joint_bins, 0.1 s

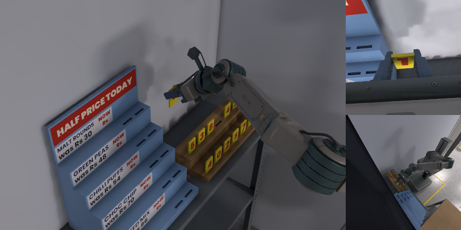R joints -69 62 -90 94 -83 -45 -47, 724 208 313, 79 10 -61, 12 -99 0, 35. Torso joints 533. Camera 2 970 1121, 52 -55 -65, -72 -69 0

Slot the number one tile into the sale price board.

128 131 126 114 118 126 148 58 127
